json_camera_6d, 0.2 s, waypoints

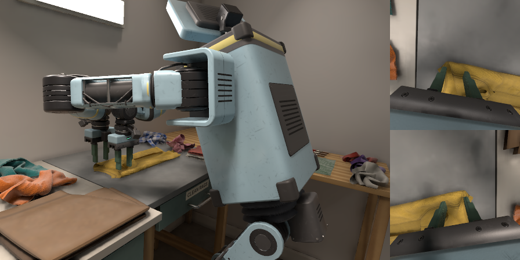R -267 131 943, -6 98 18, -53 13 -84, 40. L -378 112 1005, -7 98 19, 53 -13 84, 40. Base. Camera 1192, 7 -98 -19
{"right": {"position": [-0.267, 0.131, 0.943], "rotation": [0.844, 0.147, -0.517, -0.534, 0.126, -0.836], "gripper": 0.040}, "left": {"position": [-0.378, 0.112, 1.005], "rotation": [-0.848, -0.155, 0.506, 0.525, -0.129, 0.841], "gripper": 0.040}, "base": [0.000, 0.000, 0.000]}

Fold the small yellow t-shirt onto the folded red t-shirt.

{"right": {"position": [-0.268, 0.133, 0.942], "rotation": [0.842, 0.147, -0.518, -0.536, 0.126, -0.835], "gripper": 0.040}, "left": {"position": [-0.378, 0.112, 1.005], "rotation": [-0.848, -0.156, 0.506, 0.525, -0.130, 0.841], "gripper": 0.040}, "base": [0.000, 0.000, 0.000]}
